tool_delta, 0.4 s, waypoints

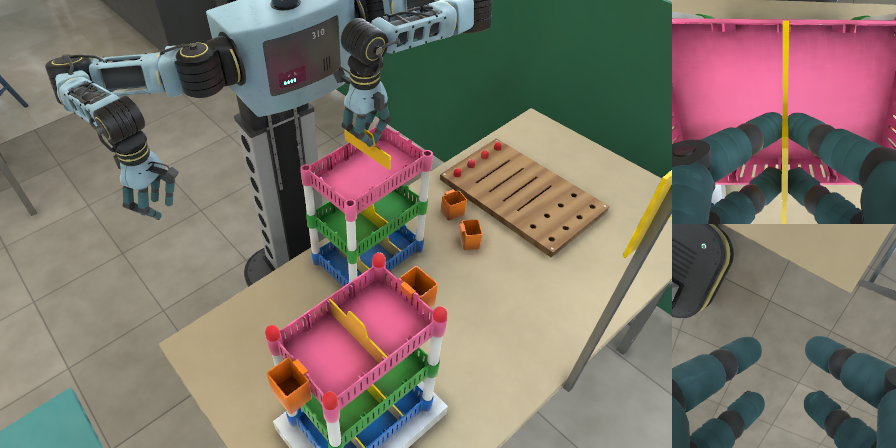R -419 818 822, 0 100 0, -40 0 -92, 23, tips 19 -20 131, 19 20 131, -19 20 131, -19 -20 131. L 27 760 952, 1 100 1, 77 -1 64, 0, tips 19 7 130, 19 -6 131, -19 -6 131, -19 7 130. Base. Camera 1144, -4 74 68, 100 5 0

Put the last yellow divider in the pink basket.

R500500500500500500501t500500500i500500500m500500500r500500500 L499500531t500490496i500515492m500514493r500485492 B500500500
